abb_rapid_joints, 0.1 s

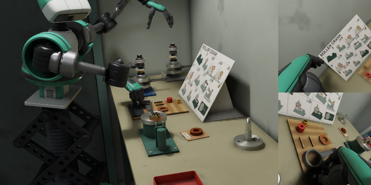R joints 78 -7 -100 96 45 -115 138, 356 110 32, 2 -2 -100, 80 -60 3, 6, tips 15 32 125, 15 62 125, 7 44 74, -10 40 66, -21 39 59. L joints 105 71 -60 112 82 -94 38, 480 294 384, 0 -1 -100, -100 1 0, 96, tips 15 12 123, 21 -106 124, 4 -106 125, -13 -107 122, -28 -104 102. Torso joints 228. Base. Camera 581 -1564 660, -12 94 -32, 99 10 -8
T_ROB_R: MoveAbsJ [78.4,-6.9,-100.1,95.8,44.7,-115.2,137.8], vmax, fine, tool0;
T_ROB_R: g_MoveTo 6.0;
T_ROB_R: Set_thumb [14.8,31.7,124.6];
T_ROB_R: Set_index [15.5,61.7,125.1];
T_ROB_R: Set_middle [6.5,43.9,74.4];
T_ROB_R: Set_ring [-9.9,40.0,66.1];
T_ROB_R: Set_little [-21.0,39.3,59.2];
T_ROB_L: MoveAbsJ [104.9,71.1,-59.8,111.7,82.2,-94.0,37.6], vmax, fine, tool0;
T_ROB_L: g_MoveTo 96.0;
T_ROB_L: Set_thumb [15.1,12.0,123.1];
T_ROB_L: Set_index [21.1,-105.7,124.2];
T_ROB_L: Set_middle [4.0,-106.2,125.3];
T_ROB_L: Set_ring [-12.5,-106.9,121.6];
T_ROB_L: Set_little [-28.1,-104.4,102.2];
Set_torso [228.3];
Set_base [0.0,0.0,0.0];

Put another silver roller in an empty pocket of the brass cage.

T_ROB_R: MoveAbsJ [78.4,-6.9,-100.0,95.8,44.6,-115.3,137.8], vmax, fine, tool0;
T_ROB_R: g_MoveTo 1.8;
T_ROB_R: Set_thumb [14.8,37.7,124.6];
T_ROB_R: Set_index [15.5,57.7,126.1];
T_ROB_R: Set_middle [6.5,43.4,74.1];
T_ROB_R: Set_ring [-10.0,40.6,65.3];
T_ROB_R: Set_little [-20.6,39.3,59.3];
